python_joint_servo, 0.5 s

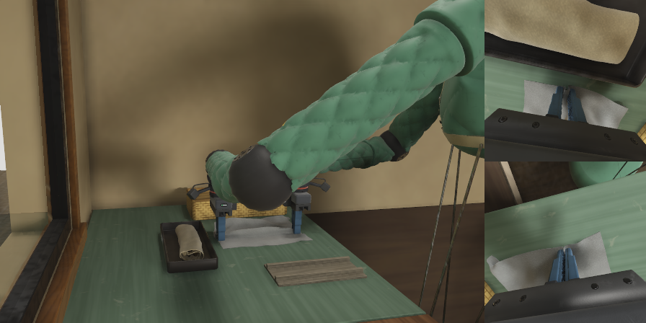R joints 33 34 -68 112 42 -93 29, 555 -63 14, 0 0 -100, -62 79 0, 3. L joints 48 30 -73 92 54 -84 -85, 735 86 13, 0 0 -100, 61 -79 0, 12. Torso joints 823. Base. Camera 141 1219 467, 41 -89 -18, -91 -42 1
right.servo_j([0.574, 0.594, -1.188, 1.962, 0.741, -1.618, 0.514])
right.gripper.move(0.003)
left.servo_j([0.834, 0.532, -1.275, 1.598, 0.941, -1.472, -1.485])
left.gripper.move(0.012)
torso.move(0.823)
base.move(0.000, 0.000, 0.000)

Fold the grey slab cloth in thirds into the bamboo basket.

right.servo_j([0.574, 0.595, -1.186, 1.968, 0.743, -1.622, 0.516])
right.gripper.move(0.004)
left.servo_j([0.834, 0.534, -1.275, 1.604, 0.942, -1.475, -1.481])
left.gripper.move(0.009)
